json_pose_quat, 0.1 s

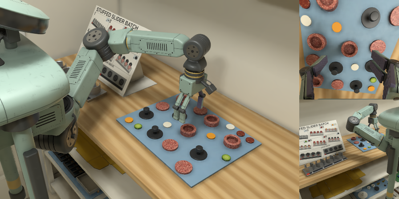R 659 -147 98, 0 0 -100, -99 -10 0, 102. Base. Camera -61 -776 757, 54 64 -54, 77 -64 2
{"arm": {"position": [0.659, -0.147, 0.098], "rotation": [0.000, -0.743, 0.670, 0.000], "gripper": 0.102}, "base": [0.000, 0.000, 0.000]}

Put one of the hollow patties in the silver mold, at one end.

{"arm": {"position": [0.658, -0.149, 0.067], "rotation": [0.000, -0.743, 0.669, -0.001], "gripper": 0.072}}
